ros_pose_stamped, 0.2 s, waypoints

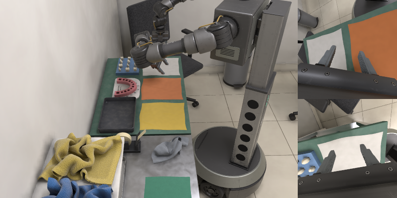R 607 -148 91, 0 0 -100, -87 -50 0, 66. L 457 70 90, -28 -45 -85, -7 89 -45, 60. Base. Camera -290 1433 1096, 42 -65 -63, -86 -51 -5
right_pose: {position: {x: 0.6071, y: -0.1482, z: 0.0908}, orientation: {x: -0.865, y: 0.502, z: -0.001, w: 0.001}}
right_gripper: {position: 0.0660}
left_pose: {position: {x: 0.4573, y: 0.0696, z: 0.0902}, orientation: {x: 0.001, y: -0.962, z: 0.234, w: 0.144}}
left_gripper: {position: 0.0600}
base: {forward: 0.0000, left: 0.0000, turn_left: 0.000}

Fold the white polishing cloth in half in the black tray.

right_pose: {position: {x: 0.6071, y: -0.1482, z: 0.0905}, orientation: {x: -0.865, y: 0.502, z: 0.000, w: 0.001}}
right_gripper: {position: 0.0620}
left_pose: {position: {x: 0.4591, y: 0.0570, z: 0.0874}, orientation: {x: -0.078, y: -0.966, z: 0.212, w: 0.124}}
